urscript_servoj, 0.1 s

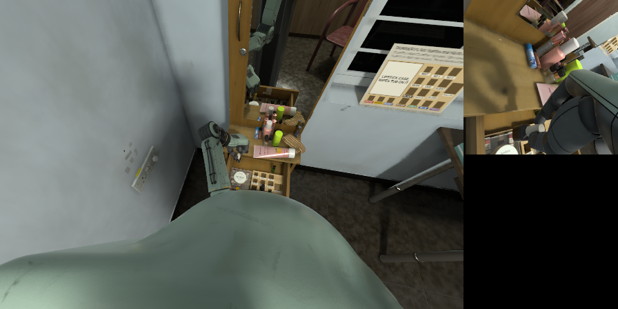R joints -26 15 90 -40 -99 54, 574 101 194, -17 -19 -97, 75 -66 -1, 4, tips 19 39 149, 21 70 150, 8 54 78, -14 51 69. Torso joints 591. Base. Camera 95 17 1005, 50 13 -86, 25 -97 0
servoj([-0.4574, 0.2550, 1.5746, -0.6926, -1.7328, 0.9415])
rq_move(247)
set_thumb([0.019, 0.039, 0.149])
set_index([0.021, 0.070, 0.150])
set_middle([0.008, 0.054, 0.078])
set_ring([-0.014, 0.051, 0.069])
set_torso([0.591])
set_base([0.000, 0.000, 0.0000])

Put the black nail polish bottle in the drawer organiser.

servoj([-0.4169, 0.1569, 1.6215, -0.6862, -1.6724, 0.9405])
rq_move(255)
set_thumb([0.021, 0.050, 0.146])
set_index([0.023, 0.059, 0.146])
set_middle([0.008, 0.054, 0.076])
set_ring([-0.014, 0.051, 0.068])
set_base([0.000, 0.000, 0.0004])
